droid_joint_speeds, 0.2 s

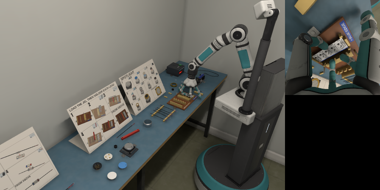R joints -23 17 127 12 35 -93, 433 195 28, -2 13 -99, -27 95 13, 43, tips 0 -31 133, 98 -32 141, 17 23 132, -17 23 132, -97 -32 141. Torso joints 587. Base. Camera -687 1547 1105, 66 -52 -53, -61 -79 1

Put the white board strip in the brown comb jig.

[0.00, -0.22, -0.02, -0.07, 0.23, 0.08, 0.72, 0.000, 0.000, 0.000, 0.022, -0.005, -0.011, 0.002, 0.005, 0.003, 0.001, 0.005, 0.000, -0.020, -0.004, -0.010, 0.000, 0.000, 0.000, 0.00]
